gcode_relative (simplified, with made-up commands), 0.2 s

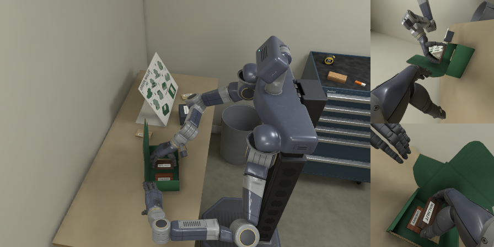R 469 51 126, 0 0 -100, 100 10 0, 86, tips 14 -3 125, 21 98 126, 4 98 125, -12 98 122, -27 94 107. L 519 260 145, 55 -45 -70, 17 89 -43, 96, tips 15 11 123, 21 -104 125, 4 -105 125, -12 -105 122, -28 -103 103. Base. Camera 349 968 1241, 2 -74 -68, -100 -5 2

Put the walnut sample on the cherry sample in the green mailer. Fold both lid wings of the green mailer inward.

T1 G91 G1 X1.7 Y-1.1 Z-20.7 A0.0 B0.0 C0.0 S71.0
